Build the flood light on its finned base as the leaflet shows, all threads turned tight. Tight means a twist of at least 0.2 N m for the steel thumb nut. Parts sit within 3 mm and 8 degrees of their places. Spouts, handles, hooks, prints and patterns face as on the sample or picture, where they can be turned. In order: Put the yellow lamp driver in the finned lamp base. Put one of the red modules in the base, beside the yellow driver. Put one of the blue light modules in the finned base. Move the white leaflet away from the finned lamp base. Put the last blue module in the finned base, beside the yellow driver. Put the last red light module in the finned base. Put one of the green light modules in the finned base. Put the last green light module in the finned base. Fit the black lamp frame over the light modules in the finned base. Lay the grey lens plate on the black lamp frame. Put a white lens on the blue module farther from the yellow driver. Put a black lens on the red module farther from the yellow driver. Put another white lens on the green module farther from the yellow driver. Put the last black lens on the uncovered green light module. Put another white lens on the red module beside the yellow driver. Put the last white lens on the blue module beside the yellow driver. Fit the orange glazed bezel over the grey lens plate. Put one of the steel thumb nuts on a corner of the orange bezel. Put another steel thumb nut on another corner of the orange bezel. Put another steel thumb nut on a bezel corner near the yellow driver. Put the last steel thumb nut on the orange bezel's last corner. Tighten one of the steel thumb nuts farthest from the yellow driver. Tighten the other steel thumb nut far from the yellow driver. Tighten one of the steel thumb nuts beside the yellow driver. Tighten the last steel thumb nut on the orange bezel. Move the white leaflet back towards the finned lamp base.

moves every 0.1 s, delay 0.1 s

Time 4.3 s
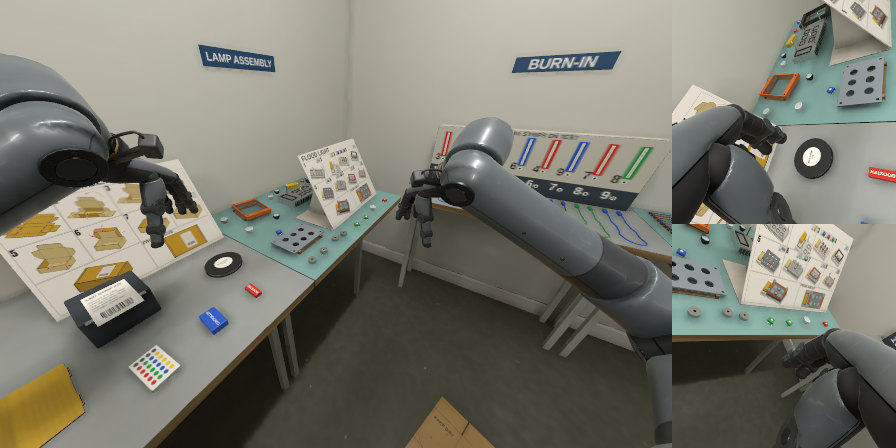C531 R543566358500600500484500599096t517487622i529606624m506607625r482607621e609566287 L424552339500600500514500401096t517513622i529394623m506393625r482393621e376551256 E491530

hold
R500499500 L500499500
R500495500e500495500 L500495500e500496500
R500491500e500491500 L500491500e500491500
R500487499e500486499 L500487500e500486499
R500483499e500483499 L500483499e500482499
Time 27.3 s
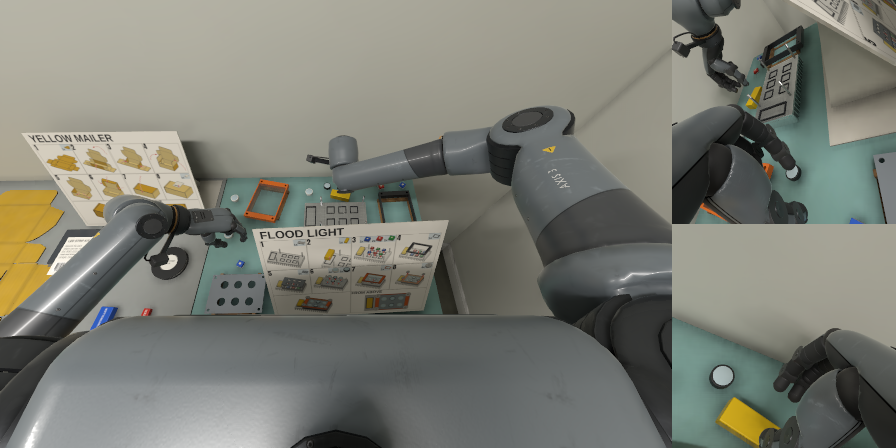C562 R504653371495599484526517595037t517520623i526573624m506573624r487540567e569558312 L428638311500600500413500450018t517478624i526429625m506456575r487460567e382581217 E500562

Ri500501500
R498502498
R496504496
R496509494
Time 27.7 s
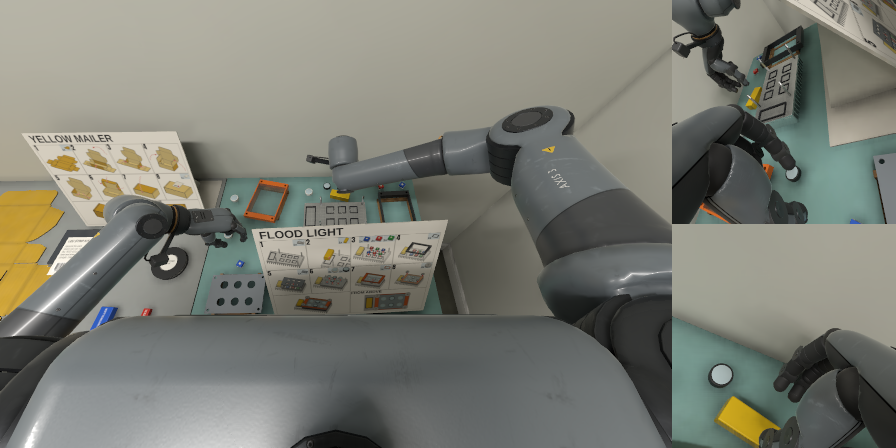C562 R504653371496599484527517595037t517520623i526574624m506573624r487540567e568558312 L428638311500600500413500450018t517478624i526429625m506456575r487460567e382581217 E500562

R496513494
R497516495
R498517498
R499515499
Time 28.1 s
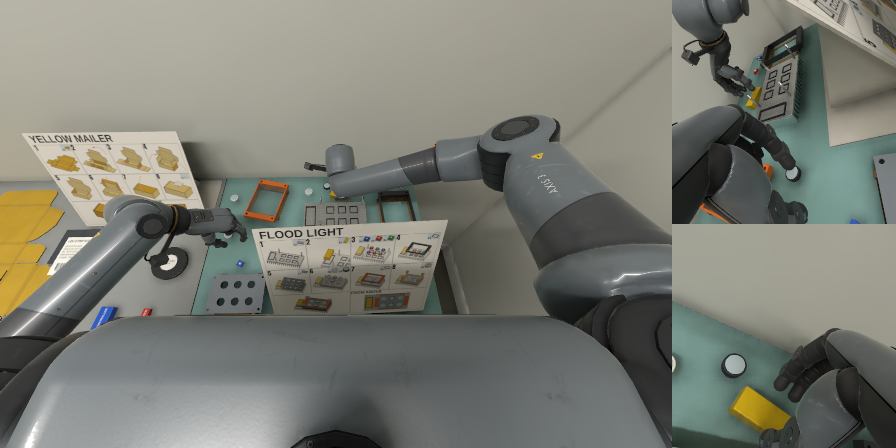C562 R502658368496599484527517595037t517520623i526574624m506573624r487540567e566562312 L428638311500600500413500450018t517478624i526429625m506456575r487460567e382581217 E500562

R500511499
R500505500
hold
R500500500
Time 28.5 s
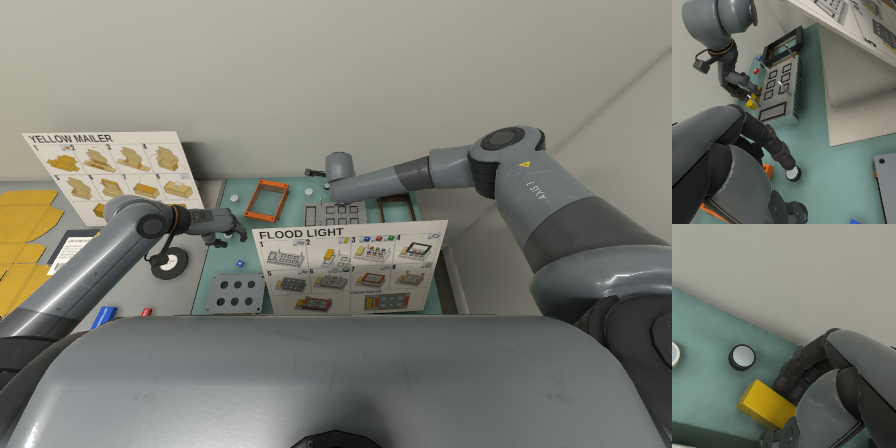C562 R502663368496599484527517595037t517520623i526574624m506573624r487540567e565565311 L428638311500600500413500450018t517478624i526429625m506456575r487460567e382581217 E500562

hold
Rt500501500i500499500m500499500
R500501500t500504500i500496500m500496500
R500502500m500496500
R500502499t500504500i500496500m500496500
Rt500503500i500496500m500495500
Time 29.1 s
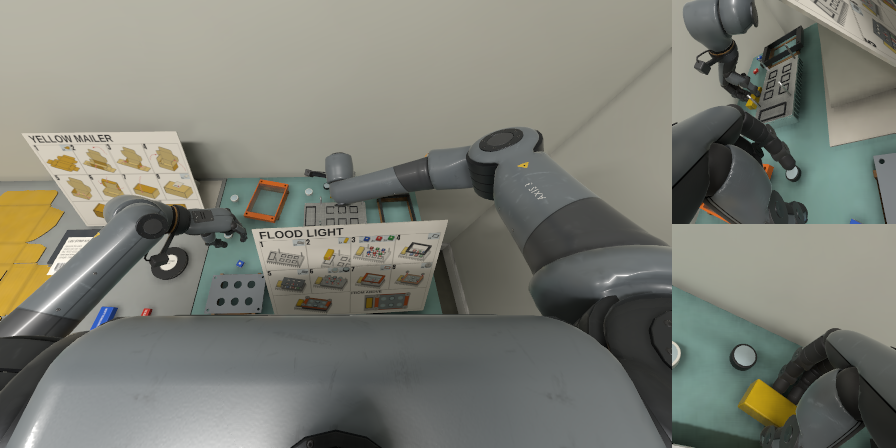C562 R502664368496599484527517595031t517523623i526571624m506570624r487540567e565565311 L428638311500600500413500450018t517478624i526429625m506456575r487460567e382581217 E500562

Rt500503500i500496500m500501500
R500500500t500503500i500496500
Rt500499500i500495500
Rt500504499i500498499m500496499r500501499
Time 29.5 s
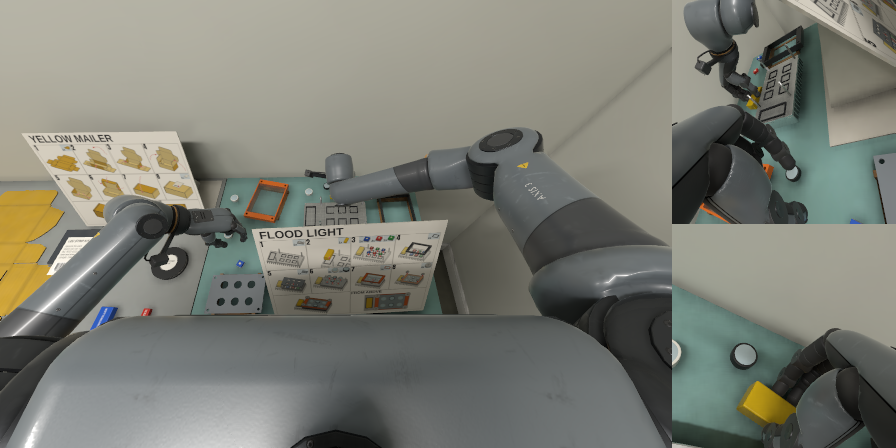C562 R502664368496599484527517595027t517525623i525567625m506570624r487540567e565565311 L428638311500600500413500450018t517478624i526429625m506456575r487460567e382581217 E500562

Rt501511497i500496498m500492498r500500497
Rt502519495i500494498m500490497
Ri499492498r500500497
Rm500493498r500500497
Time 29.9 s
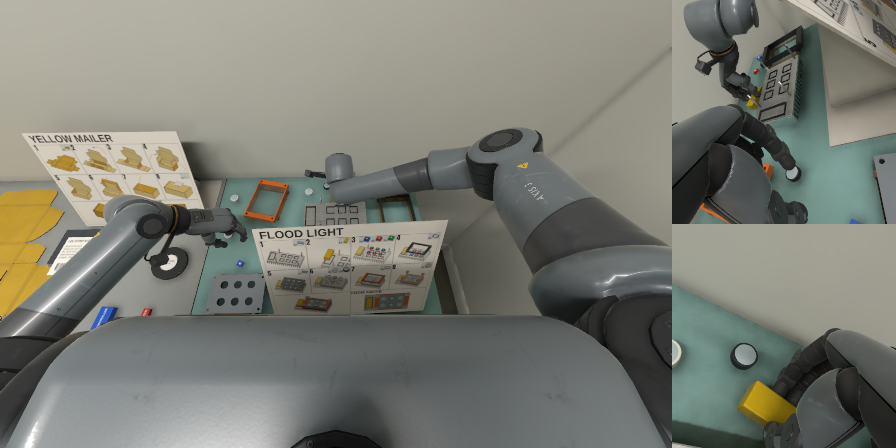C562 R502664368496599484527517595023t517527623i525566624m506567624r487540564e565566311 L428638311500600500413500450018t517478624i526429625m506456575r487460567e382581217 E500562

Ri499491498m500492498r500500497
Rr500500497
R500500500t502516496r500500497
R500495500499500500500t501513497i499493498e500493502
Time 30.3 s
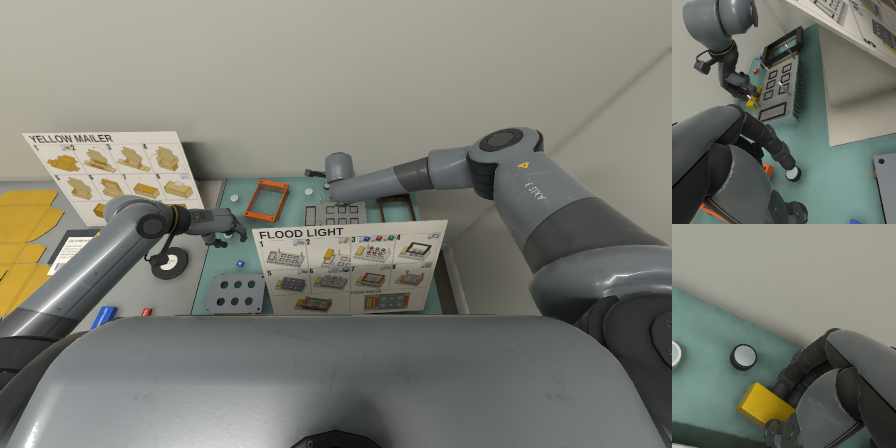C562 R502663368496599484527517595016t517531622i525563624m506564623r487540561e565565311 L428638311500600500413500450018t517478624i526429625m506456575r487460567e382581217 E500562

R500487500499499500500t501512497i499494498m500494498r500501498
R498476499501487501500t501514496i499493498m500493498r500501498
R496467496503472501500
R493467492504465500500e522471500
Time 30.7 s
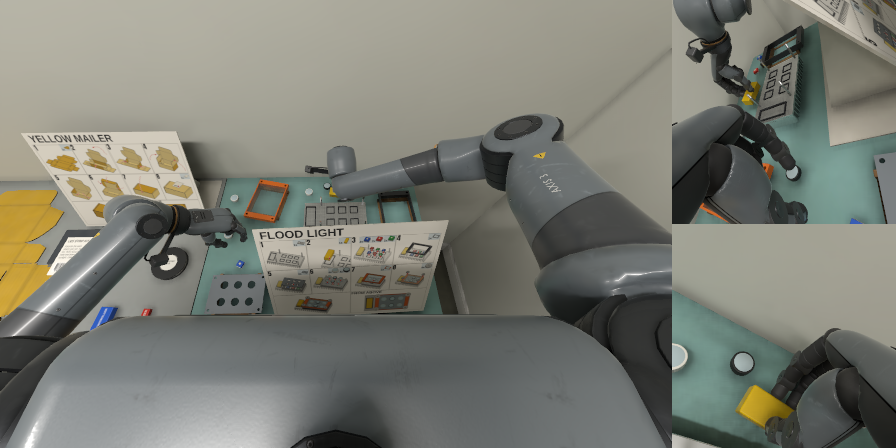C562 R501656367497599484513516598015t516531623i525562624m506563623r487541558e568560312 L428638311500600500413500450018t517478624i526429625m506456575r487460567e382581216 E500562

R488470488503463500500t502515496i499493499m500493498r500501499e516471500
R482476484502462499500e508474501
R478480481501461499500e503476501
R477485478500461498500t502517494i499491497m500491497r500501499e495476503
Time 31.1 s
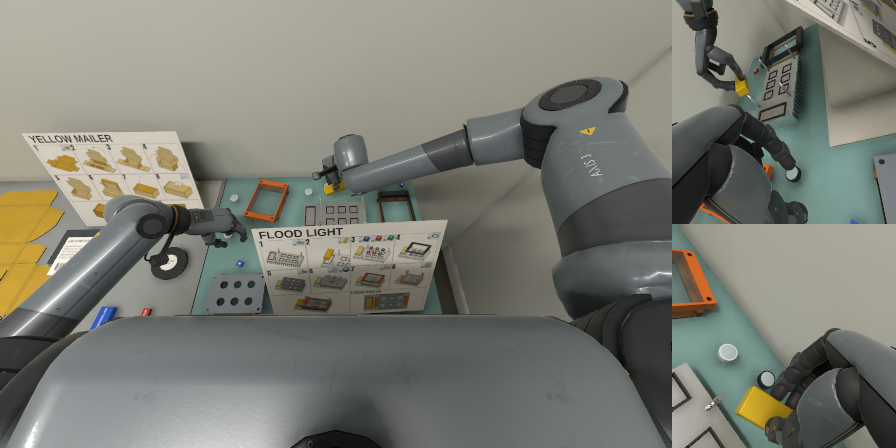C562 R495644362505599490458512590015t516531623i525562624m506563624r487542557e575548312 L428638311500600500413500450018t517478624i526429625m506456575r487460567e382581217 E500562

R476489477500462498500e486474504
R475492476499462497500e473470506
R475493476498462497500e461463505
R477496479498466497500e460470503
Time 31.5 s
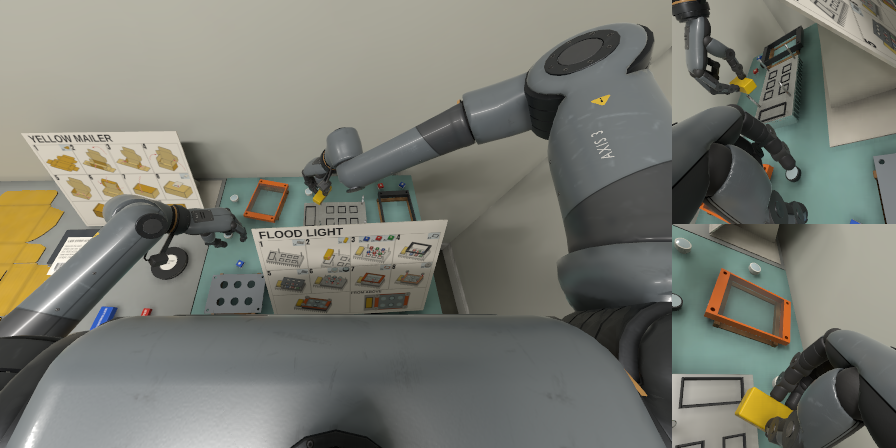C562 R485639352513599495416514552014t516531623i525561624m506562624r486543556e568538314 L428638311500600500413500450018t517478624i526429625m506456575r487460567e382581217 E500562

R480500481498470496500e469486501
R482501482498472496500e486508502
R487505485497476497500e499525503
R493508491497482498500e500528503
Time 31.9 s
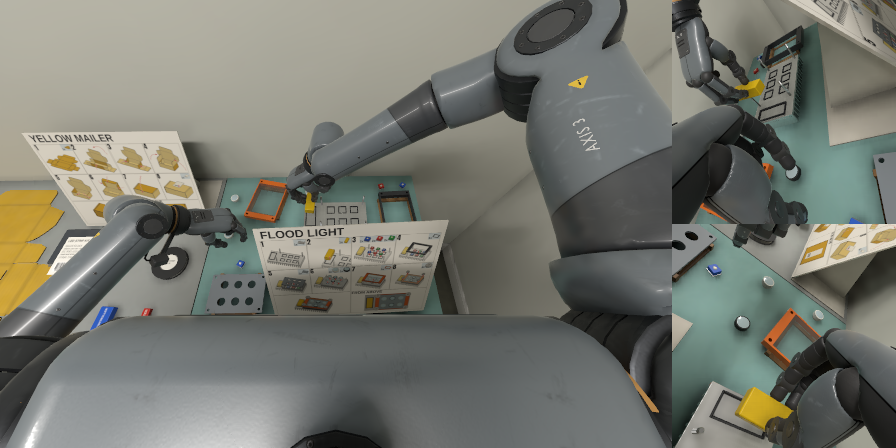C562 R477639344519598500402519510014t516531623i525561624m506562624r486543556e557531315 L428638311500600500413500450018t517478624i526429625m506456575r487460567e382581217 E500562

R497505496
R499501499500497499500
hold
hold
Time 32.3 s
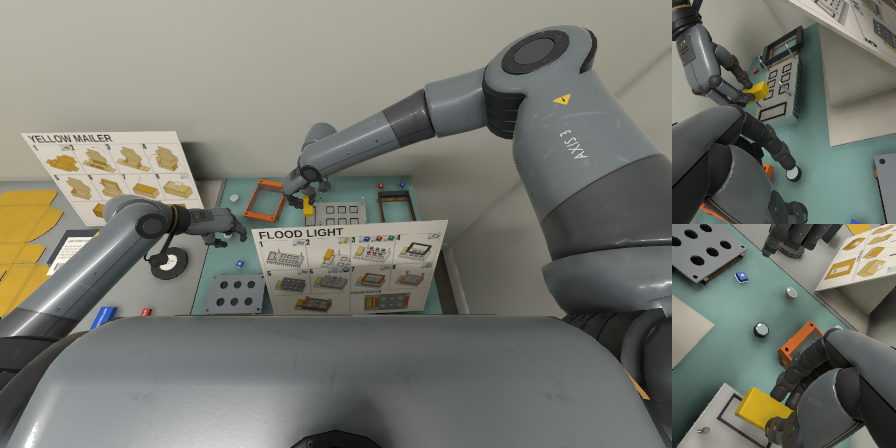C562 R475641343521598501402521498014t516531623i525561624m506562624r486543556e556538316 L428638311500600500413500450018t517478624i526429625m506456575r487460567e382581217 E500562

R499512501500503496500
R498523501500506493500
R498527501500506493500
R498525501500504495500
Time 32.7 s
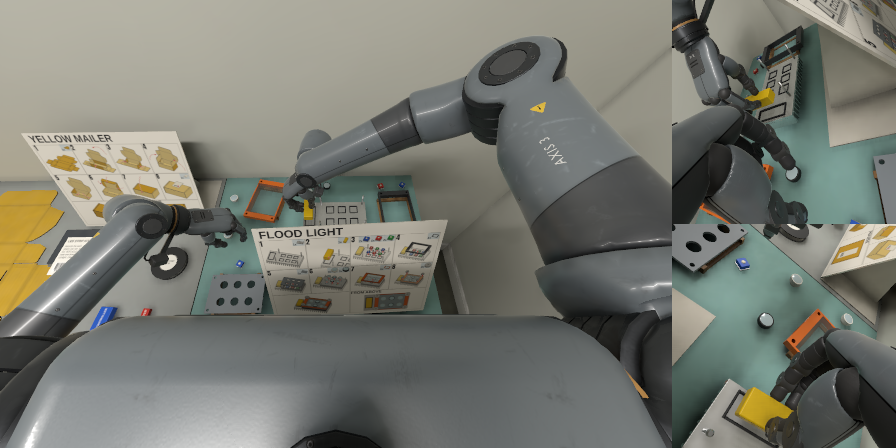C562 R475647343527596499404527503014t516531623i525561624m506562624r486543556e551540316 L428638311500600500413500450018t517478624i526429625m506456575r487460567e382581217 E500562

R499520500500502497500
R500514500
R501507500
hold
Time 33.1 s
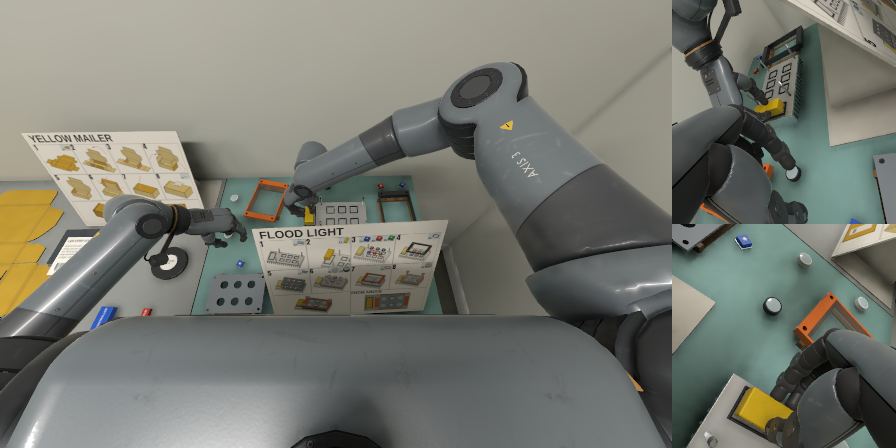C562 R474655343531595498405531506014t516530623i525560624m506562624r486543556e547546315 L428638311500600500413500450018t517478624i526429625m506456575r487460567e382581217 E500562

R500501500
hold
hold
R499499500500500501500e498498500
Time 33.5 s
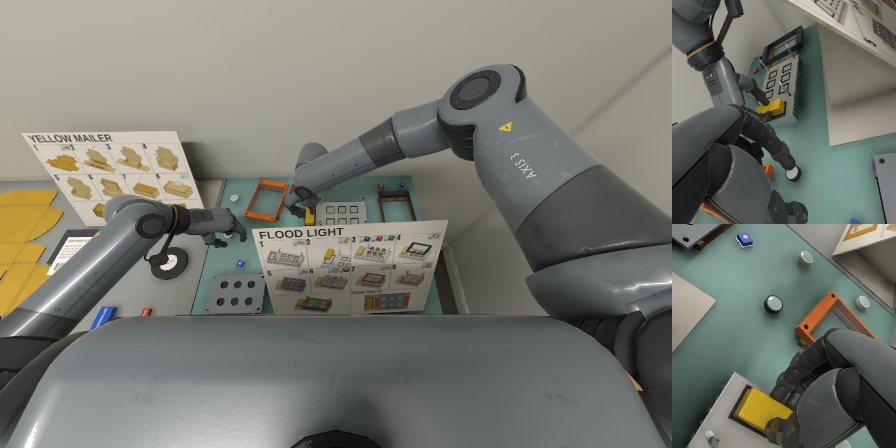C562 R475655343531595498405531506014t516530623i525560624m506562624r486543556e547547315 L428638311500600500413500450018t517478624i526429625m506456575r487460567e382581217 E500562

R499499501500500502500
R499500501
R499502500
R499503500
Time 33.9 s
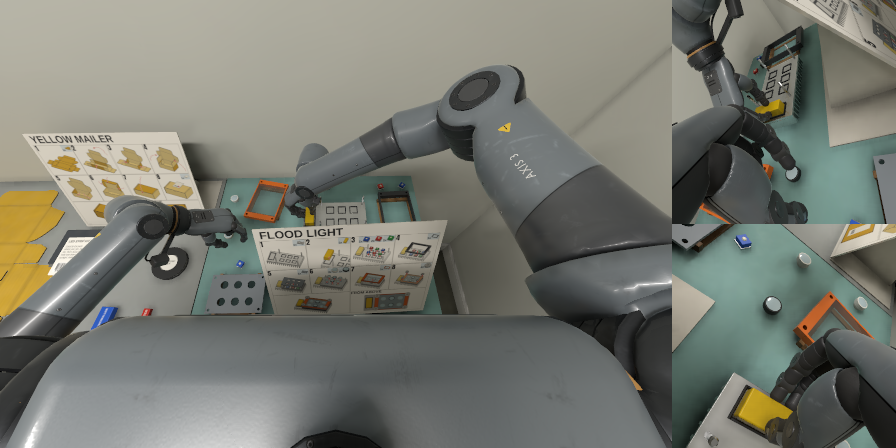C562 R474656343530596498405530506014t516530623i525560624m506561624r486543556e546547316 L428639311500600500413500450018t517478624i526429625m506456575r487460567e382581217 E500562

R499504500
R500500500
hold
hold
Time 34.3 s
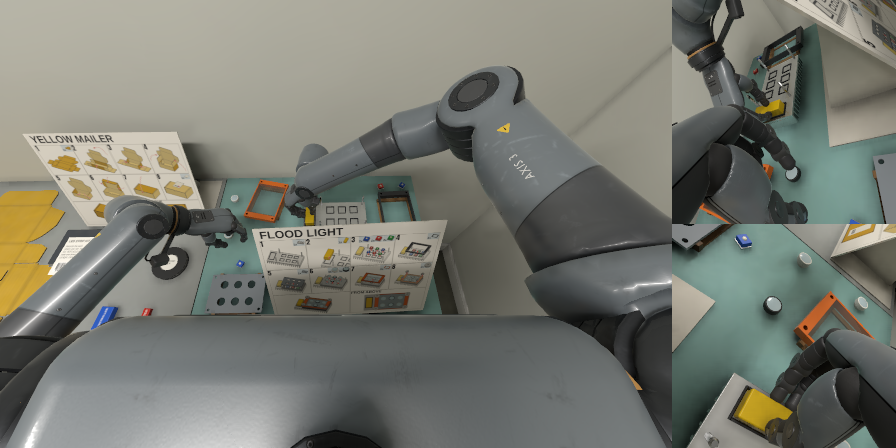C562 R474656343530595498405530506014t515529623i525559624m506561624r486543556e546547316 L428639311500600500413500450018t517478624i526429625m506456575r487460567e382581217 E500562

hold
hold
hold
R499498500
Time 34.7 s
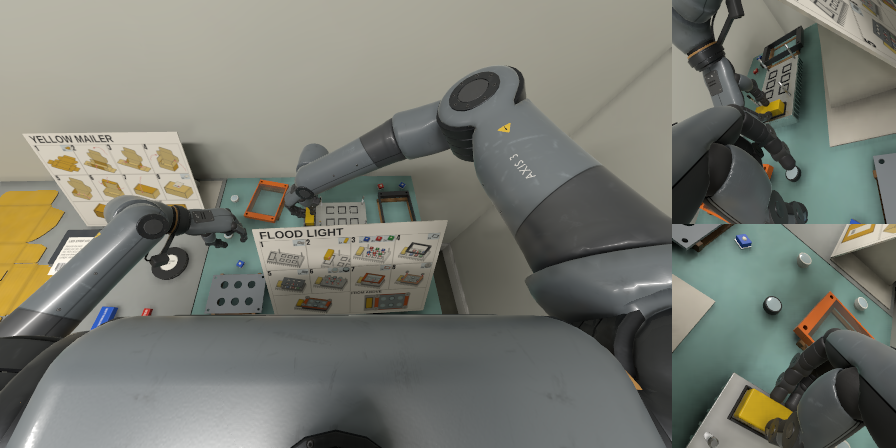C562 R474656343530596498405530506014t515529623i525559624m506561624r486543556e547547315 L428638311500600500413500450018t517478624i526429625m506456575r487460567e382581217 E500562

R499497500
hold
hold
hold
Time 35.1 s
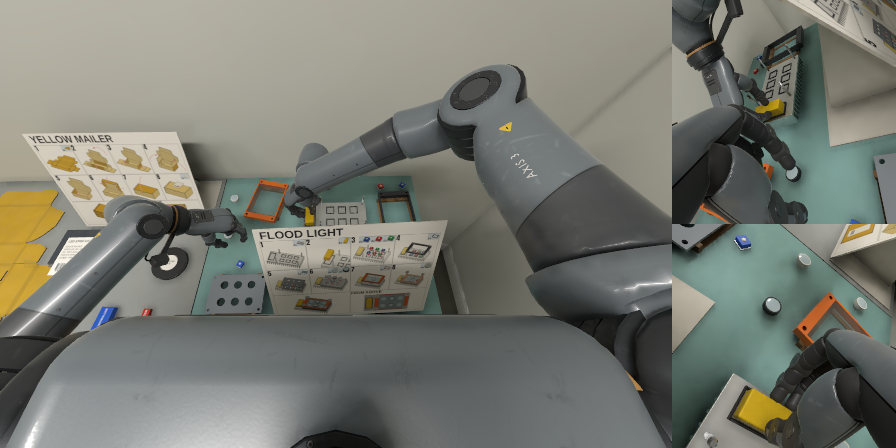C562 R474656343530596498405530506014t516529623i525559624m506561624r486543556e547547315 L428638311500600500413500450018t517478624i526429625m506456575r487460567e382581217 E500562

R500499501500500501500
R500499501500501501500
R499500500500501501500
R499501500
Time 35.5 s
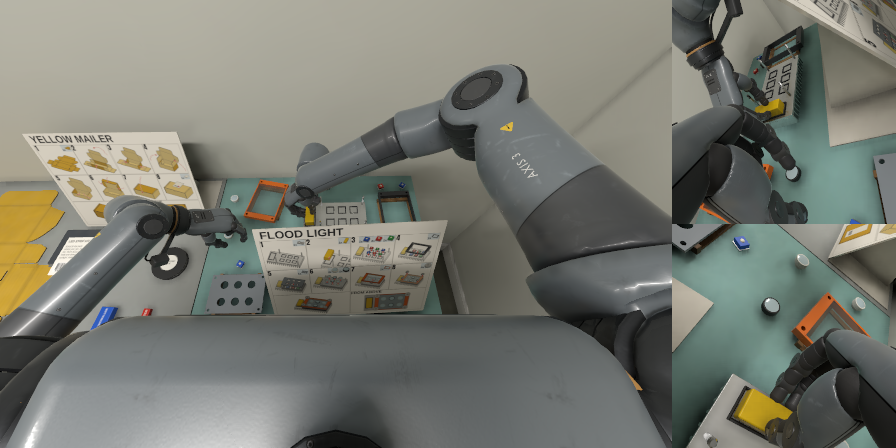C562 R474656343529596498404529506014t515529623i525559624m506561624r486543556e547547315 L428638311500600500413500450018t517478624i526429625m506456575r487460567e382581217 E500562

R499503500
R499504500
R499504500
R500500500
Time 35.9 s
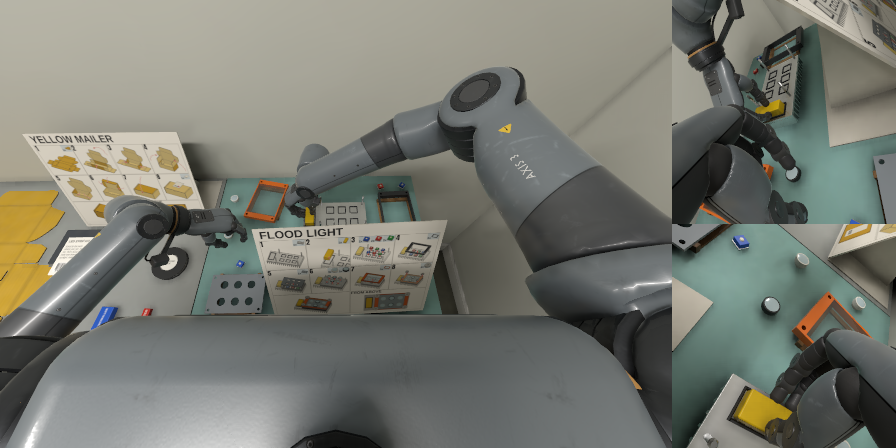C562 R474656343529596498404529507014t515529623i525559623m506561624r486543556e547548316 L428638311500600500413500450018t517478624i526429625m506456575r487460567e382581217 E500562

hold
hold
hold
hold
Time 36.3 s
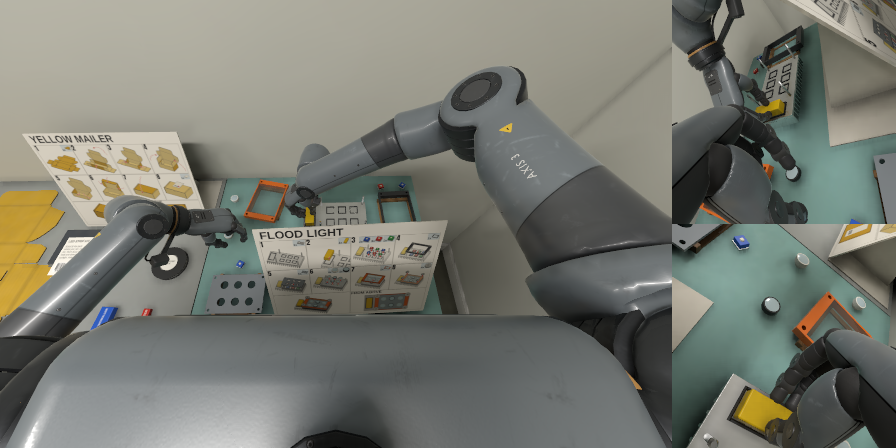C562 R474656343529596498404529507014t515529623i525559623m506561624r486543556e547548315 L428639311500600500413500450018t517478624i526429625m506456575r487460567e382581217 E500562

hold
R499499500
R499497500
hold
hold
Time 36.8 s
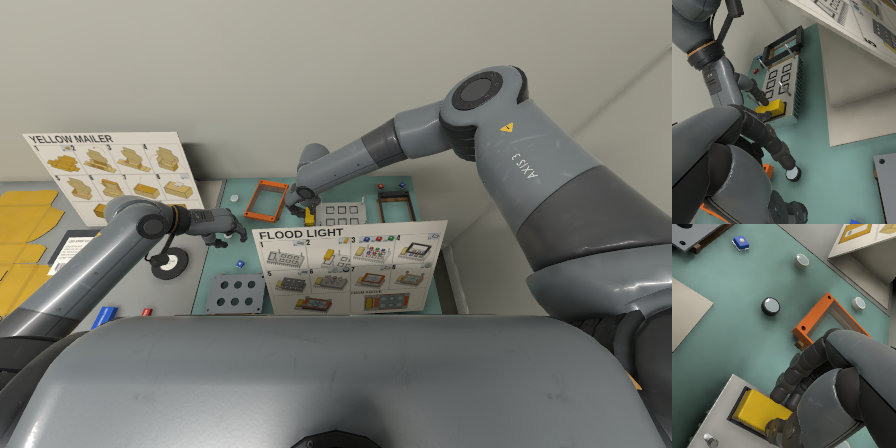C562 R474656343529596497404529507014t515529623i525559623m506561624r486543556e547547315 L428638311500600500413500450018t517478624i526429625m506456575r487460567e382581217 E500562

hold
R500499501501500501500
R500498501502501503500
R500499501502501503500
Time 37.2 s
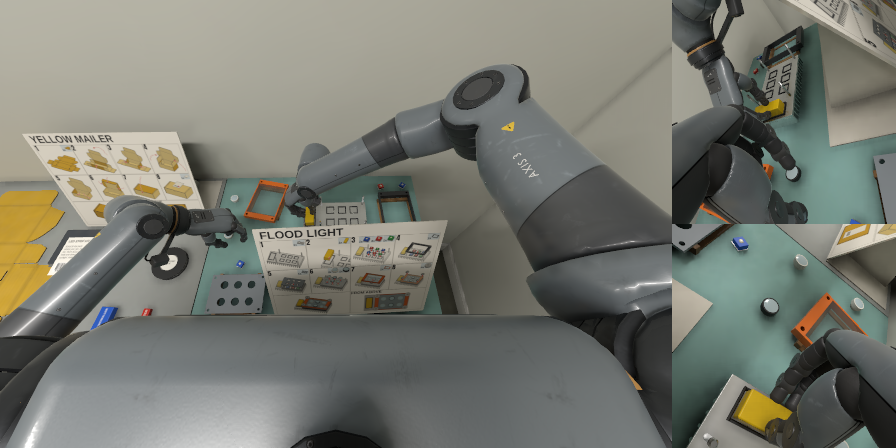C562 R474655343527596498404528507014t515529623i525559623m506561624r486543556e548547316 L428638311500600500413500450018t517478624i526429625m506456575r487460567e382581217 E500562

R500501500
R500503500500500501500
R499505500
hold
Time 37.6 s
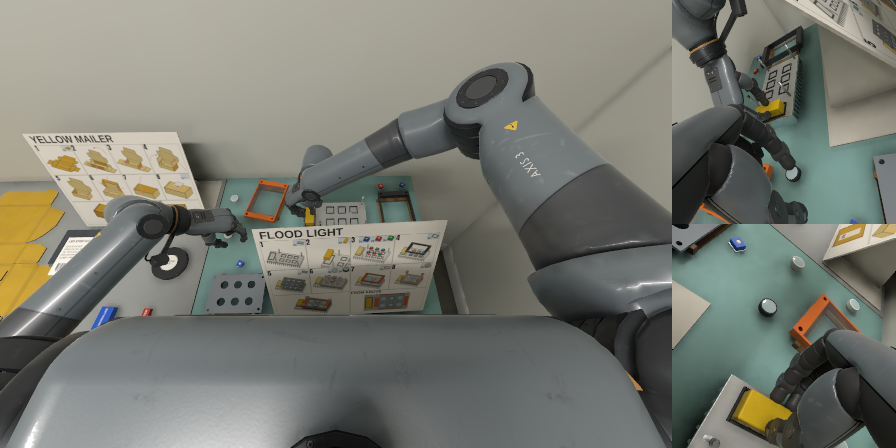C562 R474656343525597499404525508014t515529623i525559623m506561624r486543556e549547316 L428638311500600500413500450018t517478624i526429625m506456575r487460567e382581217 E500562

R500500500
hold
hold
hold
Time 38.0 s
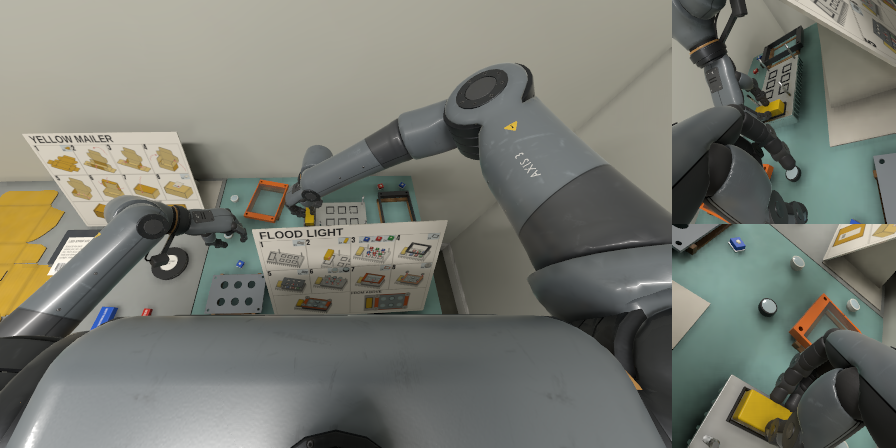C562 R474656343525597499404525508014t515529623i525558623m506560624r486543556e549547316 L428639311500600500413500450018t517478624i526429625m506456575r487460567e382581217 E500562

hold
hold
R500498501
R500497501
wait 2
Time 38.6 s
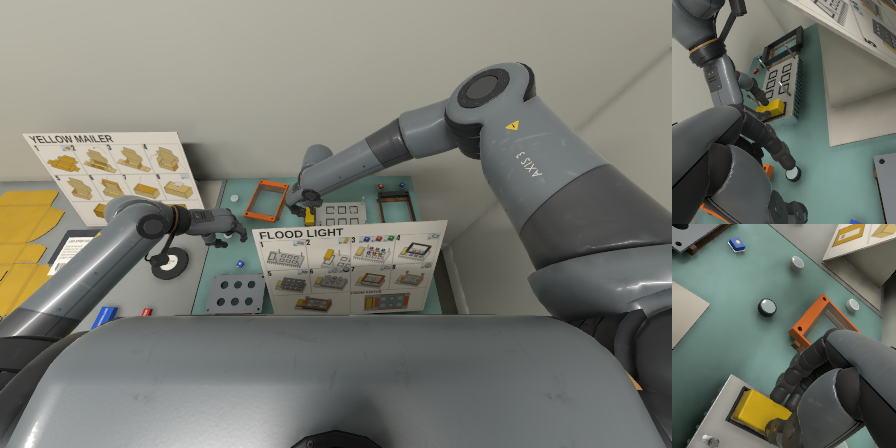C562 R474655343525597499404525508014t515529623i525558623m506561624r486543556e549547316 L428638311500600500413500450018t517478624i526429625m506456575r487460567e382581217 E500562

R499499500
hold
hold
R499499500501500500500
